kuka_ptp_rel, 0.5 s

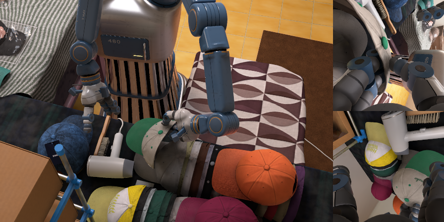R joints -51 61 -47 107 -63 -22 -71, 573 11 978, 57 25 -78, -81 31 -49, 115, tips 0 -72 116, 15 70 117, -15 70 117. L joints 20 69 -8 47 30 91 27, 550 225 940, -22 -77 -60, -46 -46 76, 0, tips 0 12 115, 14 -10 120, -15 -9 119. Torso joints 236. Camera 1292 358 2216, -53 -10 -84, -15 99 -2

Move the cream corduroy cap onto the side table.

R: PTP_REL {A1 0.22, A2 0.04, A3 0.13, A4 -0.21, A5 -0.25, A6 0.05, A7 0.17}
L: PTP_REL {A1 1.27, A2 -17.23, A3 -0.50, A4 25.77, A5 1.93, A6 -8.90, A7 -3.41}
L: SET_index({index_x 0.7, index_y -0.1, index_z -1.0})
